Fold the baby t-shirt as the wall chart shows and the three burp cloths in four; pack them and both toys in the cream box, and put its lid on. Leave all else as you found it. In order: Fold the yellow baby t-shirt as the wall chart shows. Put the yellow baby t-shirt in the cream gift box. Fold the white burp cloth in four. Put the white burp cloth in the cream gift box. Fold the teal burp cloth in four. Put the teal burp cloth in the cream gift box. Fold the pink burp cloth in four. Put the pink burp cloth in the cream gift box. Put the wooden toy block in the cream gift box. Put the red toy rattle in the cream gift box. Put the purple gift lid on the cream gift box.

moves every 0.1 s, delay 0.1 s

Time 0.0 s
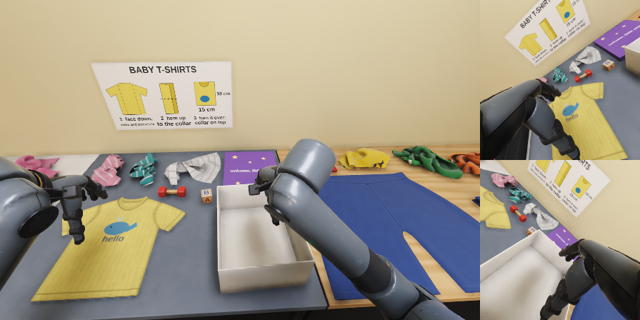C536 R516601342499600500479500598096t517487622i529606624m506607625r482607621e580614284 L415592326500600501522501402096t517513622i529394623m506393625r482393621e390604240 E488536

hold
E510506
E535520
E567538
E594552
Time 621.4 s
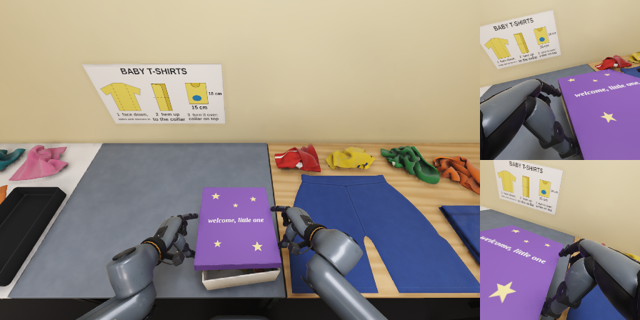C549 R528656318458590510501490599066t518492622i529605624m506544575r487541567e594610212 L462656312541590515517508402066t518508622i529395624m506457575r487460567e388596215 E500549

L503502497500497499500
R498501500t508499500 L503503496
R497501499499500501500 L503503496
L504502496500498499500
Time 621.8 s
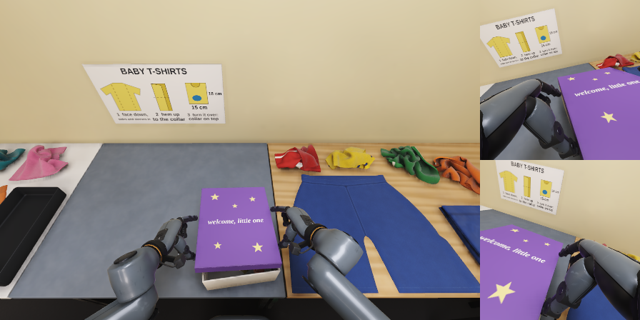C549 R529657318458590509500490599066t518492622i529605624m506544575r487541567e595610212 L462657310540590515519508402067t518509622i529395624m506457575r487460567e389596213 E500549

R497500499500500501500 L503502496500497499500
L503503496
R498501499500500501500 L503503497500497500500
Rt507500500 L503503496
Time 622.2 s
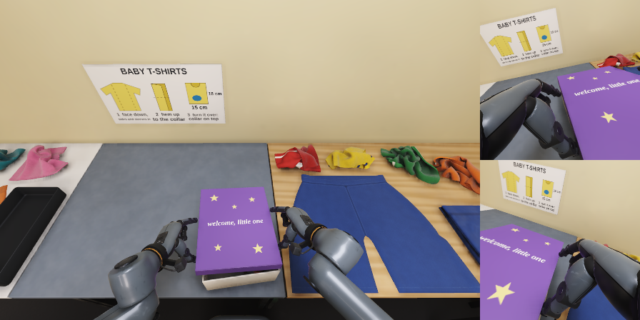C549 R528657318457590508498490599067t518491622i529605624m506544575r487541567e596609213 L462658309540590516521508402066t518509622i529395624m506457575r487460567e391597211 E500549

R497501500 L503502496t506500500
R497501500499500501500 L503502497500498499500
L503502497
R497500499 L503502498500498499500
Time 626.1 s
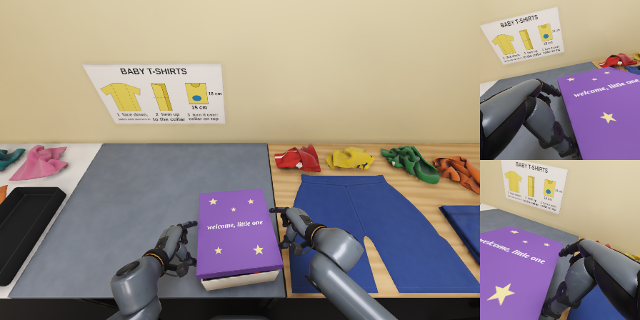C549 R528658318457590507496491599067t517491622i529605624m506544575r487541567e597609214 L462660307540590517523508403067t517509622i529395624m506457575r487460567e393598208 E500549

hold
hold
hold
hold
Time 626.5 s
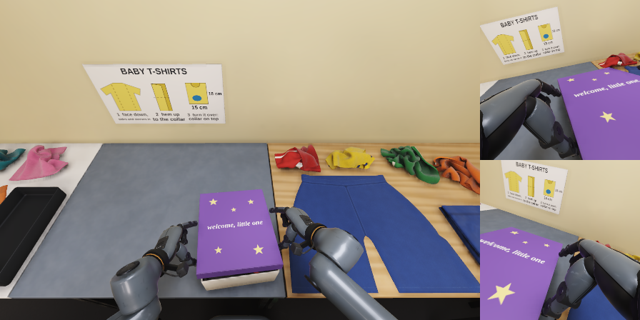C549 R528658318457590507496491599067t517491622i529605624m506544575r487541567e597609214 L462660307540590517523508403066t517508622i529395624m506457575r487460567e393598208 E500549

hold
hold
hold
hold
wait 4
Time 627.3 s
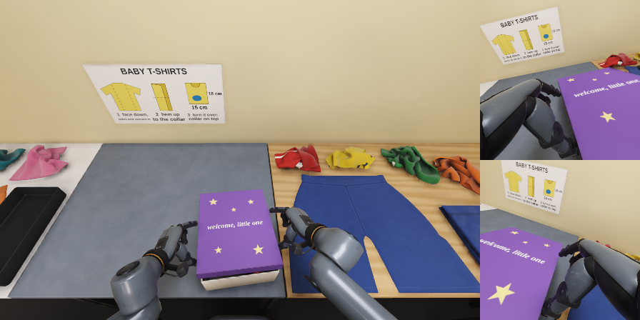C549 R528658318457590507496491599067t517491622i529605624m506544575r487541567e597609214 L462660307540590517523508403066t517508622i529395624m506457575r487460567e393598208 E500549

hold
hold
hold
Lt506499501
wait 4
Lt507500500
hold
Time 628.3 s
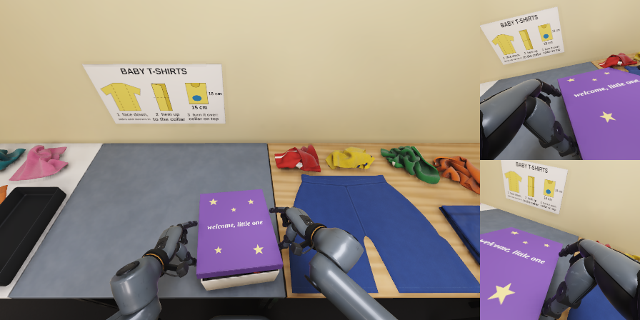C549 R528658318457590507496491599067t517491622i529605624m506544575r487541567e597609214 L462660307540590517523508403066t518508622i529395624m506457575r487460567e393598208 E500549

hold
hold
hold
hold
hold
hold
hold
hold
Rt507500500
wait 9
Lt506499500
hold
hold
hold
Lt506500501
hold
hold
hold
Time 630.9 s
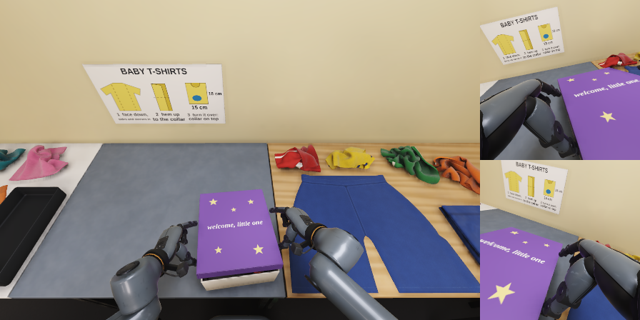C549 R528658318457590507496491599066t518492622i529605624m506544575r487541567e597609214 L462660307540590517523508403067t518509622i529395624m506457575r487460567e393598208 E500549

hold
Lt506500500
hold
L503501500
hold
R497501499 L503501499
L502501498
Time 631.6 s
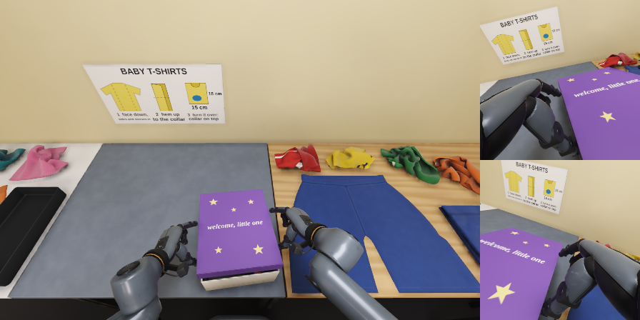C549 R528658318457590507496491599066t518492622i529605624m506544575r487541567e597609214 L462660307540590517523508403066t518508622i529395624m506457575r487460567e393598208 E500549

R498502498 L503502498
R498502498 L503503498
R497503498 L503503498
R497502498 L503503499
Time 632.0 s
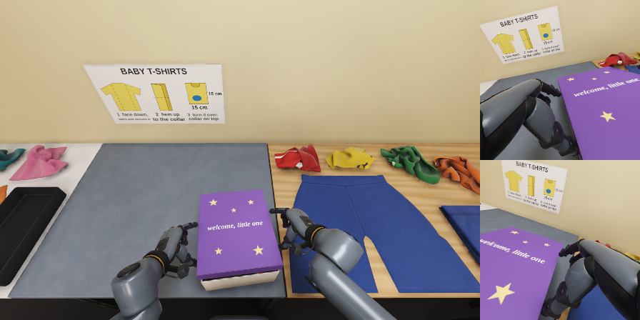C549 R528659317457590507496491599066t518492622i529605624m506544575r487541567e597609214 L462661307540590517523508403066t518508622i529395624m506457575r487460567e393598207 E500549

R497502498 L503503499
R497503498500501501500 L503503499500498499500
R498503498 L502503498
R498502498 L503502498
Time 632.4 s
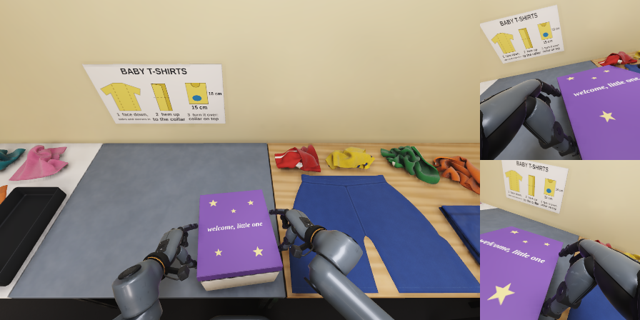C549 R528660317457590507496491599066t518492622i529605624m506544575r487541567e597609213 L462662306540590517523508403066t517508622i529395624m506457575r487460567e394599206 E500549

R498502498 L503502499
R497503498t506499500 L503503499
R497503498 L503503499
R497503498 L503503499
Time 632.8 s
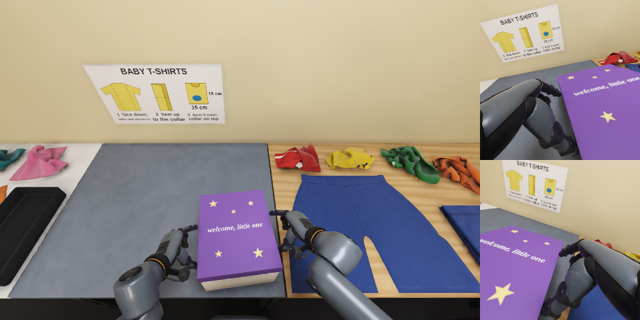C549 R528661317457590507496491599066t518492622i529605624m506544575r487541567e597609213 L462664306540590517524508403066t517508622i529395624m506457575r487460567e395599206 E500549

L503503499
R498502498 L503503499
R498503498 L503503499
R498503499 L503503499
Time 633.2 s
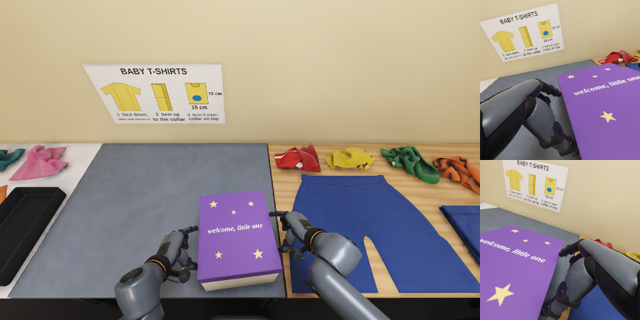C549 R528662316457590507495491599067t518491622i529605624m506544575r487541567e596609212 L462665305540590517524508403066t517508622i529395624m506457575r487460567e396600205 E500549

R497503499 L503503499
R497503499 L503503499
R498503499 L503504499
R498503499 L503504500
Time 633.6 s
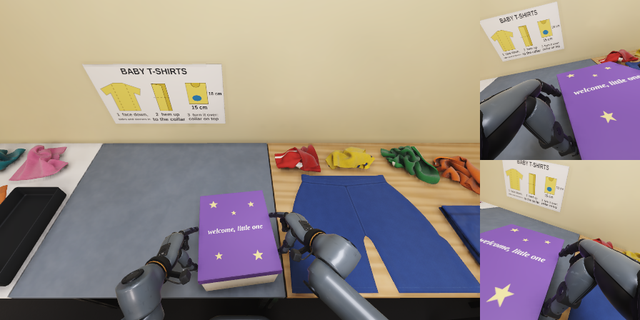C549 R528663316457590507495491599067t517491622i529605624m506544575r487541567e596609212 L462666305540590517524508403066t517508622i529395624m506457575r487460567e396600205 E500549

R498503499 L503503500
R497503499 L503503500
R497503499 L503503500
R498502499 L503503500
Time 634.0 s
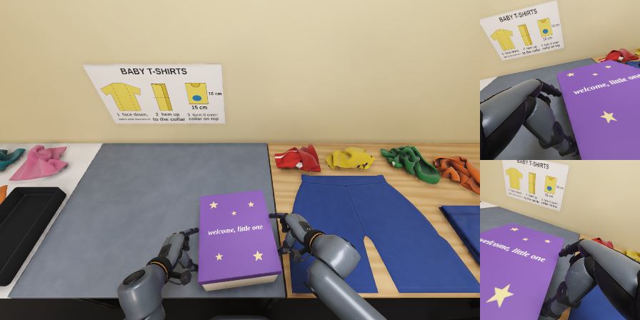C549 R528664316457590507496491599067t517491622i529605624m506544575r487541567e595609212 L463668305540590517524508403066t517508622i529395624m506457575r487460567e397601205 E500549

R498502499 L503503500
R498503499 L503503500
R497503499 L503503500
R497503499 L503503500
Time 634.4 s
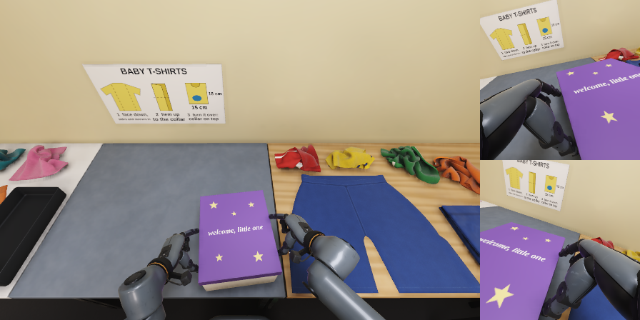C549 R529666316457590507495491599067t517491622i529605624m506544575r487541567e595609212 L462670305540590517524508403066t517508622i529395624m506457575r487460567e398601205 E500549

hold
R498501499 L503501500t507501500
hold
hold
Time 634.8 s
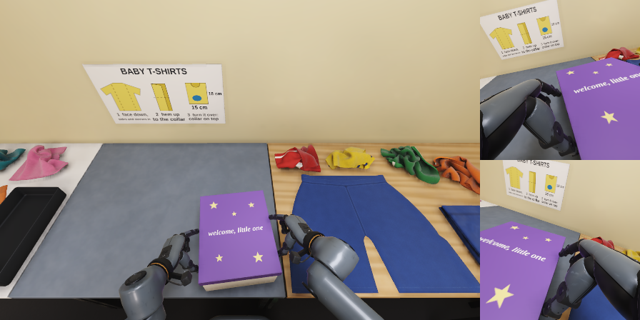C549 R529666316457590507495490599067t517491622i529605624m506544575r487541567e595609212 L462670305540590517524508403066t517508622i529395624m506457575r487460567e398602205 E500549

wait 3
Rt507500501
hold
R497500500 Lt508501500
Rt508500500
hold
L503500499
hold
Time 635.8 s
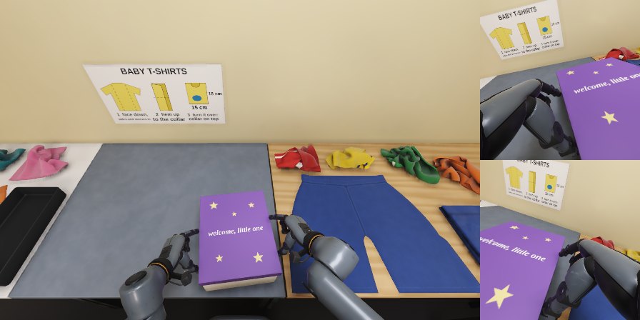C549 R529666316457590507495491599067t517491622i529605624m506544575r487541567e595609212 L462671305540590517524508403066t517508622i529395624m506457575r487460567e398602205 E500549

hold
L503500500
hold
hold
hold
Rt509500500
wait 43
R500499499 L501500499
R503499500 L498500499
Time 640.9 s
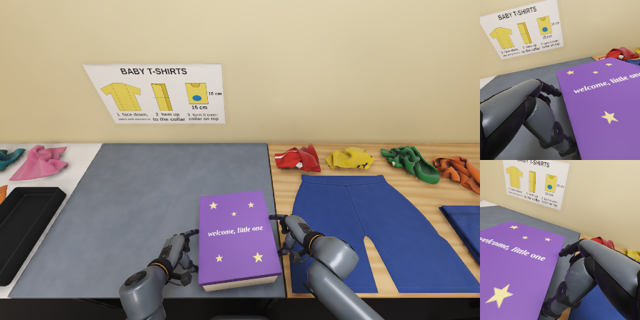C549 R529666316457590507495491599066t518492622i529605624m506544575r487541567e595609212 L462671305540590517524508403066t518509622i529395624m506457575r487460567e398601204 E500549

R506498500 L495499499
R507497501500501500500t505500500 L493498499499499500500t505500500
R505495502500501498500t502500500 L494496500499499502500t502500500
R502493503499501496500t496498500 L495494501498499504500t496502500
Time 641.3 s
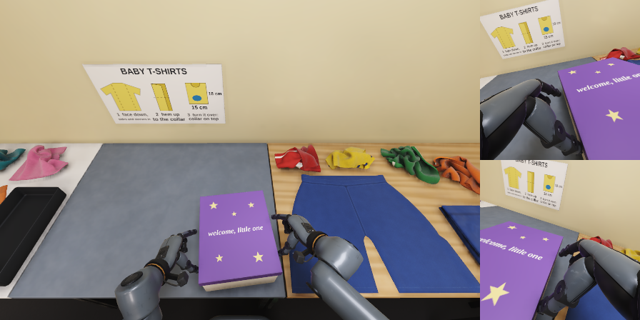C549 R531665316457590507496491599067t525491622i529605624m506544575r487541567e597608212 L460670305540590517524507403067t524509622i529395624m506457575r487460567e397600204 E500549

R500492504498501495500t493496500 L497490503497500505500t493503500
R499491505498501494500t493497500 L498486505497500505500t494503499
R499490505498501493500 L499484507497500506500
R499490505498501494500t498500500 L500484507497500506500
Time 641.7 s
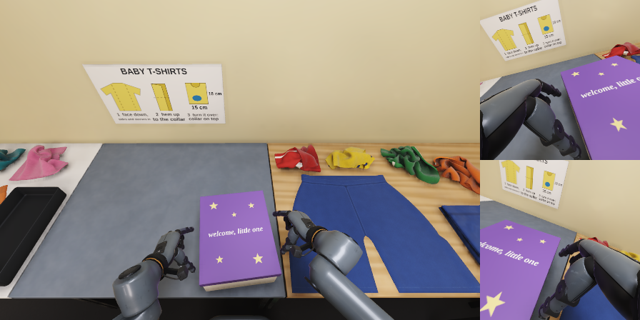C549 R532662318463593505497493600071t519487622i529605624m506544575r487541567e596609214 L458666306534593514524506403070t518512622i529395624m506457575r487460567e394599208 E500549

R499491505498501494500 L500486507497500505500e492499518
R499493505498501494500 L500488508497500505500
R497495505499501494500 L502491508497501505500
R493497504499500494500 L505494508497500505500
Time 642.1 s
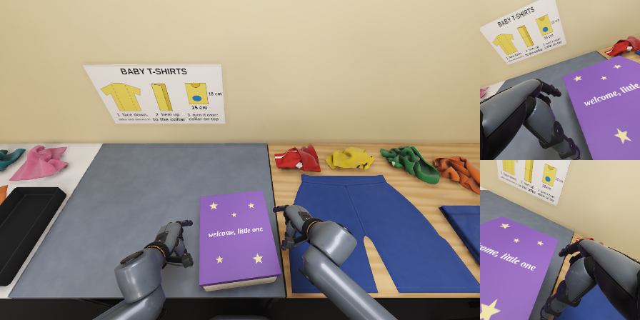C549 R531659320472596503498496600071t517487622i529605624m506544575r487541567e595611218 L458660309526596510524504403071t517513621i529395624m506457575r487460567e391599215 E500549

R489498503499500494500 L510495509498500505500
R485499503499500495500 L514496511498500506500
R482499503499501495500 L516497511498500505500
R482499503499501495500 L516498510498500505500
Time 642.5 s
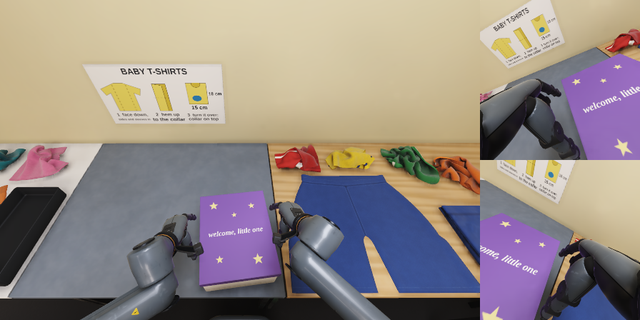C549 R527658321480598502498498600071t517487622i529605624m506544575r487541567e591615223 L462658313519598507524502403071t517513621i529395624m506457575r487460567e394605223 E500549

R485499502499500495500 L513499508497500505500
R489501501499500495500 L509499506498500505500
R494503501500500496500 L505502503499500503500
R498505500500500498500 L502506501
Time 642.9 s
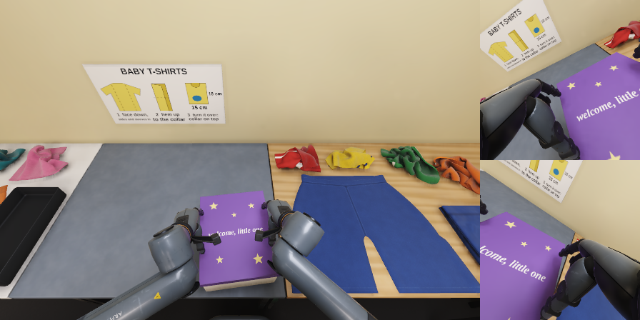C549 R521658322487599501498499600071t517487622i529605624m506544575r487541567e586619228 L467657316511599503524501403071t517513621i529395624m506457575r487460567e399611230 E500549

R499506499 L501507500
R500506500 L500506499500500500500
R500504500
L500501500
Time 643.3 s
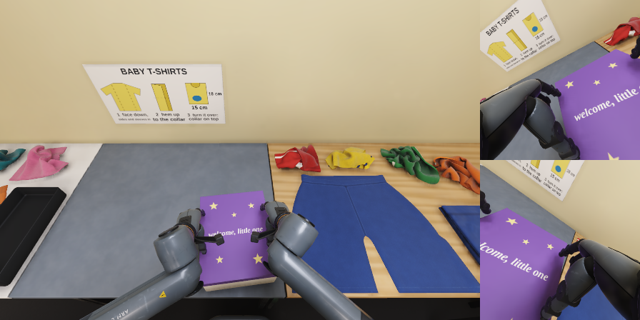C549 R520661322489599500498499600071t517487622i529605624m506544575r487541567e585619229 L467660317510599503524500403071t517513621i529395624m506457575r487460567e400612231 E500549

hold
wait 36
R500503500 L500502500
R500505500 L500505500e498499502
R500506500 L500506500
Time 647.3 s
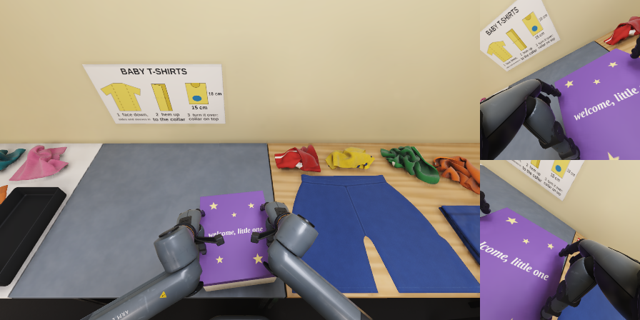C549 R521661322489599501498499600071t517487622i529605624m506544575r487541567e585619228 L467661317510599503524500403071t517513621i529395624m506457575r487460567e401612231 E500549

R500505500 L500505500
R500505500 L500505500
R500506500 L500506500
L500504500
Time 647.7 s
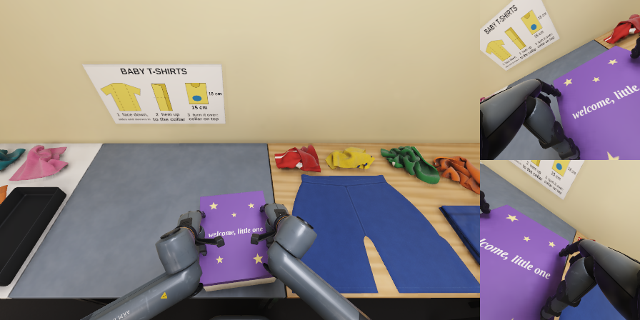C549 R521664322489599501498499600071t517487622i529605624m506544575r487541567e584619228 L467663317510599503524500403071t517513621i529395624m506457575r487460567e400612231 E500549

hold
R500500500
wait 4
R500502500 L501503500
R500505500 L501505500
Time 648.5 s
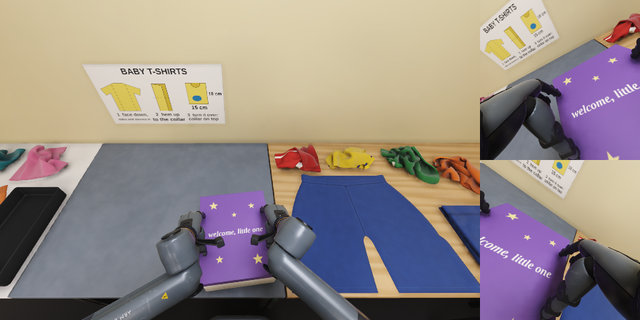C549 R521665322489599501498499600071t517487622i529605624m506544575r487541567e584619228 L467664317510599503524500403071t517513621i529395624m506457575r487460567e400612231 E500549

R499507499 L501506500
R499507499 L501507500
R500507499 L501507500
L501507500
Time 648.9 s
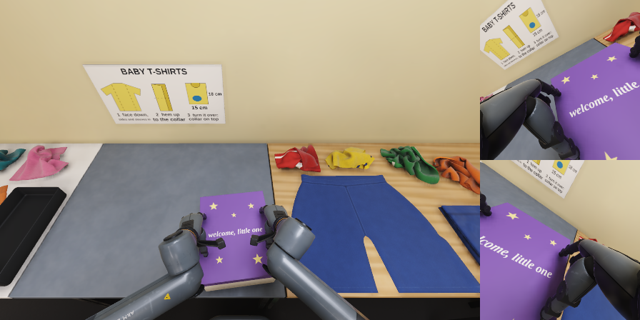C549 R520666322489599500498499600072t516486621i529605624m506544575r487541567e584620228 L468667317510599503524501403071t517513621i529394624m506457575r487460567e401612231 E500549

R500506500 L500507500
R500507500
Rt501502501
hold
R500507500 Lt501498500
Lt501497501
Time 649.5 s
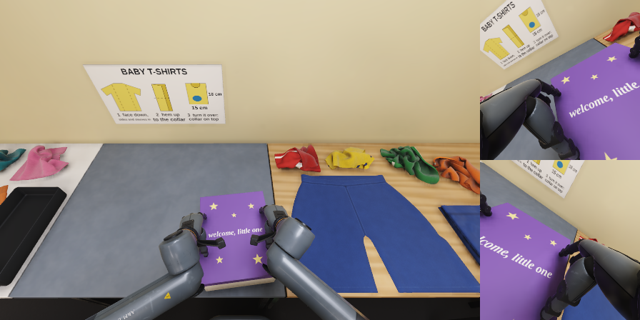C549 R520666323489599500498499600072t516486621i529605624m506544575r487541567e584620229 L468667317511599503524500403072t517514621i529394624m506457575r487460567e401612232 E500549

L500507500t501496501i500501500
Rt502503501 Lt501494502
Ri500500499 Lt501493502
Lt502493502
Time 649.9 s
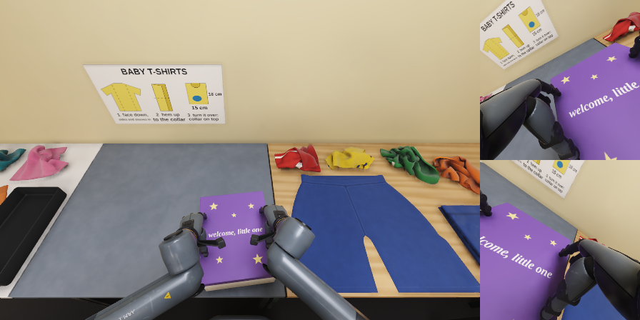C549 R520666323489599500498499600072t517486621i529605624m506544575r487541567e584620229 L468667317511599503524500403072t517513621i529394623m506457575r487460567e401612232 E500549

Ri500499500 Lt502492502
R500507500i500497501
Rt502504501i500495502 L500506501t502494502i500503501
Ri499493502 Lt502495501i500505501
Ri499491503 Lt501496501i499506502
Rt502505501i499490503 Li499507502
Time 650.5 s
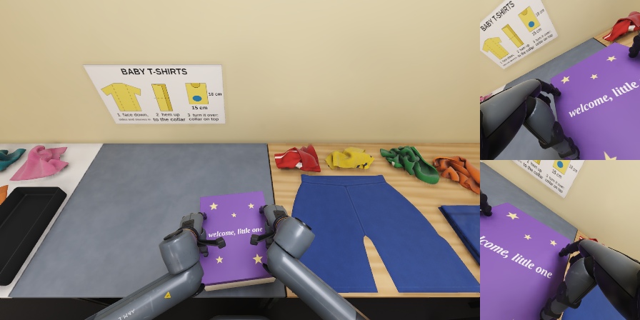C549 R520666323489599500498499600072t517486621i529605623m506544575r487541567e584620229 L468667317511599503524500403071t517512622i529394623m506457575r487460567e401613232 E500549

Ri499489503 Lt502496501i499509503
Rt502505501i499488503 Li499510503
Rt502506501 Li499511503
Ri499488502 Li499512503
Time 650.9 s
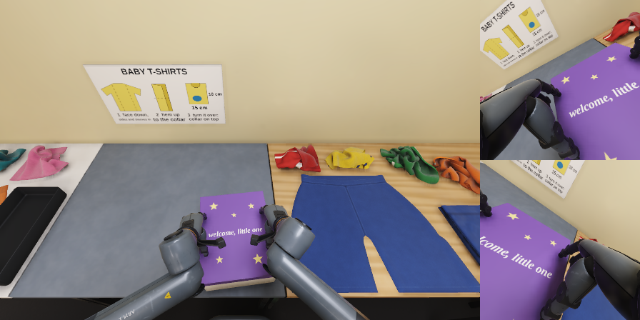C549 R520666323489599501498499600070t517487621i529602625m506544575r487541567e584620229 L468667318511599503524500403070t517512622i529396624m506457575r487460567e401613232 E500549

Ri499489502
Li499512502
Rt502505501 Li499511502
Li499511502
hold
hold
hold
Rt501504501
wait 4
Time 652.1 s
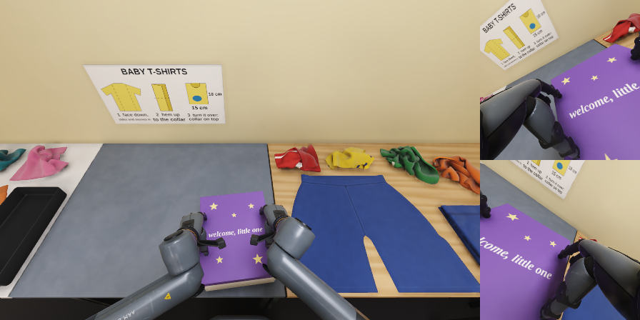C549 R520666323489599501498499600066t517488622i528599625m506544575r487541567e584620229 L468666318511599504524501403067t517512622i528400625m506457575r487460567e401613232 E500549

Lt501497500
hold
Li499510502
Lt501495501
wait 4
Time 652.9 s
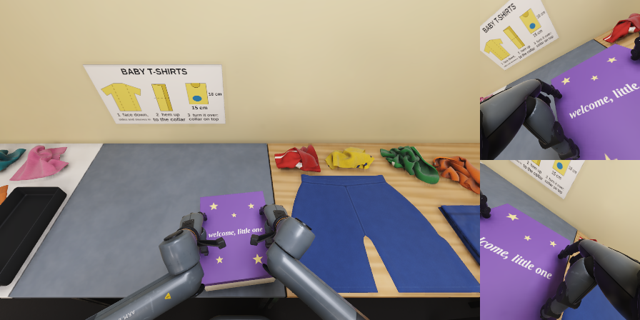C549 R520666323489599501498499600066t517489622i528599625m506544575r487541567e584620229 L468666318511599504524501403066t517511622i528400625m506457575r487460567e401613232 E500549

hold
Lt500496501
hold
Rt500504501
hold
R501506499 L499504499
R501501499 L499500499
R501493499t500503500 L498492499t500498500
R502485499 L498484499t500501500
